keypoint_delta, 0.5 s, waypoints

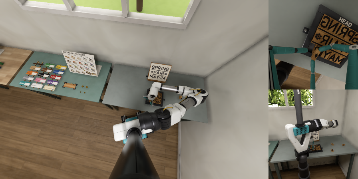R 183 1080 278, 2 100 0, 96 -2 -28, 43, tips 0 -26 171, 25 13 172, -25 13 172. Base. Camera 1121, 0 93 36, 100 1 0

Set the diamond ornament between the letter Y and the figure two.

R527508496513500490487501507t500500500i495499498m505499499 B500500500
